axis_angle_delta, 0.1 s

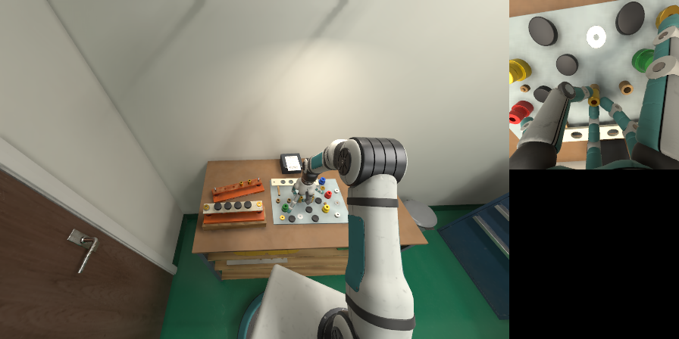R 587 188 903, 0 0 -100, 60 80 0, 18, tips 0 -17 146, 113 -37 129, 10 14 146, -10 14 147, -110 -36 132. Base. Camera 15 218 1738, 60 25 -76, 39 -92 0

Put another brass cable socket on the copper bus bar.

position: 0.0 0.1 0.0; gripper: 0.1; thumb: 0.0 0.6 -0.3; index: -0.2 0.1 0.2; middle: -0.4 -0.5 -0.3; ring: 0.4 -0.6 -0.3; little: -0.1 0.0 -0.1
